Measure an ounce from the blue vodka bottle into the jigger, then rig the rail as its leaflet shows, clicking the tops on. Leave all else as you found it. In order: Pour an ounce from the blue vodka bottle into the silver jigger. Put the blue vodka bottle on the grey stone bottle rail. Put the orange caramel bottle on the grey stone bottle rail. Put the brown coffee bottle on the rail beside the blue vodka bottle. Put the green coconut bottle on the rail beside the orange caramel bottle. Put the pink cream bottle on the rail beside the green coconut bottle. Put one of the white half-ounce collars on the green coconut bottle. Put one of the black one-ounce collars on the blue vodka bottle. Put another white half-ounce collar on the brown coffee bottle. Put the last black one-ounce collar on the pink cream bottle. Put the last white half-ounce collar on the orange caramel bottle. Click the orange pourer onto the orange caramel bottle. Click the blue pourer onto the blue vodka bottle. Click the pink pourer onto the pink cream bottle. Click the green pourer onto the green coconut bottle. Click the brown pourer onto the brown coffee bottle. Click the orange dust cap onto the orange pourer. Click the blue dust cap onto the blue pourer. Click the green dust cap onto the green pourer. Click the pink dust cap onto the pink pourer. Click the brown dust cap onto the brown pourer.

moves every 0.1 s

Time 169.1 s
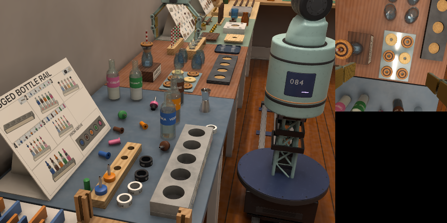C527 R511614666500600500597500474176e578432666

R500500500500500500460
R500495500500500500460
R500486500500500500460
R500476497500500500460
R501468493501499500460
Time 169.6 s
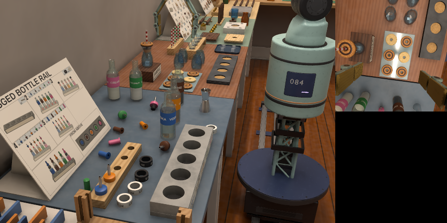C527 R511606665500600500597500474140e582429665

R501472480504496499460
R502483463507493498460
R502494451508491497471
R503496449509491498500
R503496450508491498500
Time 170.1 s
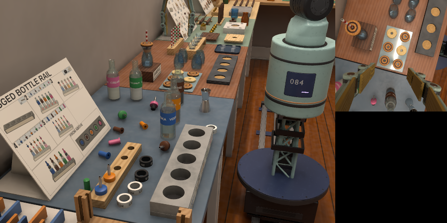C527 R512599644501599514599501487090e588427651

R503496449508491498500
R503497449507491499500
R503496449507490500500
R503496450507490500500
R503496450507491500500
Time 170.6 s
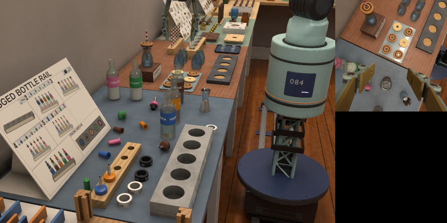C527 R514596617498596529600501505090e588430632

R503496450507491500500
R502496450508491500500
R503496450508491500500
R503497450507491501500
R503496451507491502500
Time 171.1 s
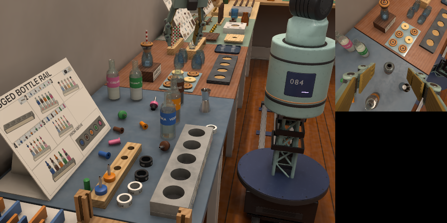C527 R515594590491590543598500521090e589436611

R503496450508491502500
R503496449508491502500
R502497450507491502500
R502497451507491503500
R502496450508490504500
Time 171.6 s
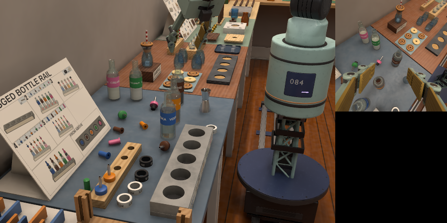C527 R517591566481583552593500535090e592445590

R503496450508490504500
R502497452507491504500
R501499461505492503500
R501502473504494503500
R500503486
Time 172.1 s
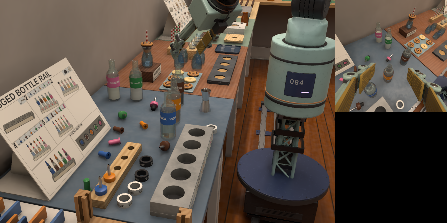C527 R518590543467574558587500549090e597454573

hold
R499500500
hold
hold
B505500500
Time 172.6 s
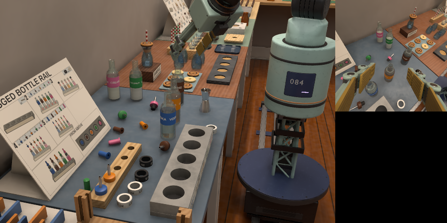C527 R518591543467574558587500549090e597455571

B517500500
B532500500
B544500500
B547500501
B542500501
